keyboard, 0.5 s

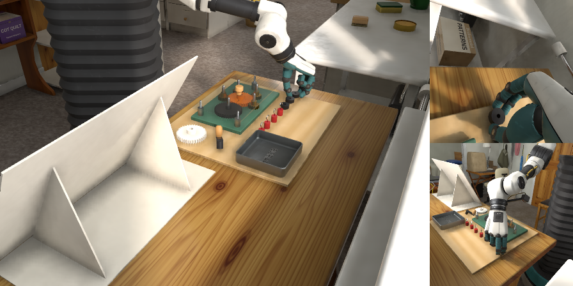R 240 527 1054, 0 100 0, 95 0 30, 20, tips 15 28 124, 24 64 125, 6 62 125, -10 43 56, -22 42 51. Base. Camera 550, 0 56 83, 100 -1 0

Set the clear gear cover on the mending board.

> a6 r61 s1 e10 z15 thumb 0 -7 0 index 0 8 0 middle 0 9 0 ring 0 -3 5 little 0 -2 4
